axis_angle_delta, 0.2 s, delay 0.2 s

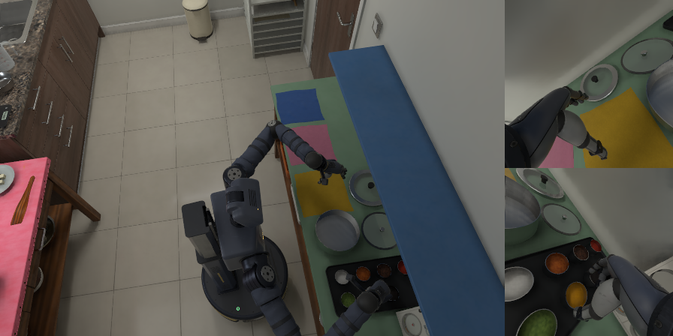R 511 -362 881, 0 0 -100, 93 36 0, 52, tips 15 1 124, 15 93 125, 6 44 74, -10 40 66, -22 39 59. L 516 156 930, 0 0 -100, -100 0 0, 96, tips 15 12 123, 21 -106 124, 4 -106 125, -13 -107 122, -28 -104 102. Base. Camera 52 -527 2378, 7 50 -86, 97 -23 -6

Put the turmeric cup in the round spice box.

right position: -0.2 -0.9 -1.0; rotation: 0.03 -0.04 1.00 3.5; gripper: 5.3; thumb: 0.0 -0.1 0.0; index: 0.0 0.1 0.0; middle: 0.0 0.0 0.0; ring: 0.0 0.0 0.0; little: 0.0 0.0 -0.1
left position: 0.0 0.0 0.0
